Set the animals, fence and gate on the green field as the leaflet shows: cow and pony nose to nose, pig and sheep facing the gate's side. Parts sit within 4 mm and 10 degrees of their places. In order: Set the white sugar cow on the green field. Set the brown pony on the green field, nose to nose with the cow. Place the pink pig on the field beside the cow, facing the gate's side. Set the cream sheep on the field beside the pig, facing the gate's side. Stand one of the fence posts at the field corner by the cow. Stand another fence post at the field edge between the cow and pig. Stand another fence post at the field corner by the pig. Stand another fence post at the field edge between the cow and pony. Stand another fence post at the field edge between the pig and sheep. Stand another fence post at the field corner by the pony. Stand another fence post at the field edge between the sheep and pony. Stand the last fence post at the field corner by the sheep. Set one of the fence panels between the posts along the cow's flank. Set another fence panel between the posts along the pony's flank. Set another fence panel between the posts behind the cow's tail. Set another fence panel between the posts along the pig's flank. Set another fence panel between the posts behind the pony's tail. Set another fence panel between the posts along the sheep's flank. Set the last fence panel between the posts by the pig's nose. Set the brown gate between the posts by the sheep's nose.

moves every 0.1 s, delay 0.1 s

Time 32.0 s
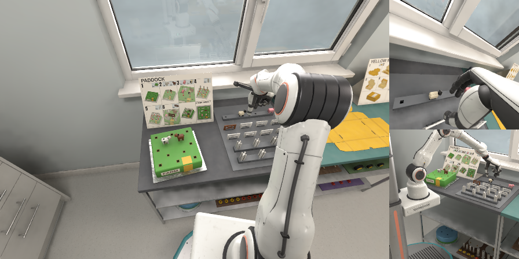C549 R585664428499600498551502586052t521530677i534603678m509603678r486557594l470556585e554550308

R521501508501486500500
R521501508501486500500
R521502509501485501500
R522502509501485501500
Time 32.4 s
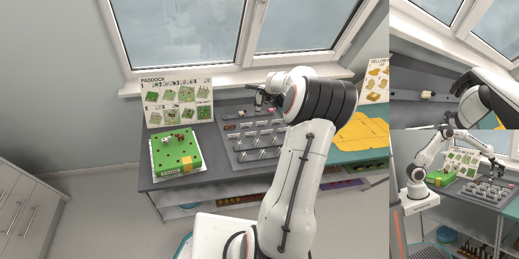C549 R594665432500600498529502596052t521530677i534603678m509603678r486557594l470556585e561554311

R524502510502484501500
R528503512502483501500
R532504515501484501500
R535505516501486501500
